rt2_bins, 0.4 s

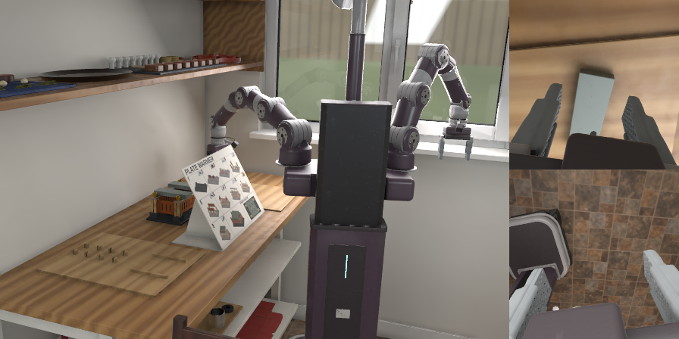R 304 -451 235, 0 0 -100, 0 -100 0, 94. L 482 533 89, 0 1 -100, 86 -52 -1, 62. Base. Camera -1826 182 717, 96 8 -26, 8 -100 2

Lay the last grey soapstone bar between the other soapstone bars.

0 128 128 128 128 128 128 0 129 127 99 126 129 126 88 128 128 128
